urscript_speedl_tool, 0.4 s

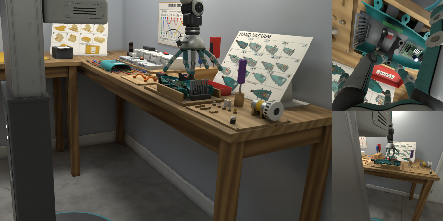R 117 225 1409, 5 99 -9, 2 9 100, 79, tips 0 -12 146, 112 -37 129, 7 11 148, -69 95 130, -110 -36 130. Base. Camera 1179, 1 27 96, 100 -4 0

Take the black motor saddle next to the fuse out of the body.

speedl(in_tool([0.000, 0.001, -0.010, 0.00, 0.00, 0.00]), a=5)
rq_move(151)
set_thumb([0.000, 0.000, 0.000])
set_index([0.000, 0.000, 0.000])
set_middle([0.000, 0.000, 0.000])
set_ring([0.000, 0.000, 0.000])
set_little([0.000, 0.000, 0.000])
set_base([0.000, 0.000, 0.000])
